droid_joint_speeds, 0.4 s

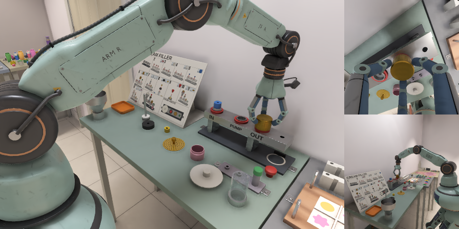R joints 38 51 57 5 65 133, 508 -405 148, 1 -1 -100, -99 -12 -1, 52, tips 0 -33 146, 32 15 146, -27 20 146. Torso joints 285. Base. Camera -219 -379 519, 81 35 -48, 40 -92 0

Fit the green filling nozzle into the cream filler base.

[0.10, -0.31, 0.37, 0.00, -0.05, -1.10, 0.69, 0.000, 0.019, 0.000, -0.026, -0.006, 0.000, 0.012, -0.016, 0.000, 0.000, 0.000, 0.000, 0.000]
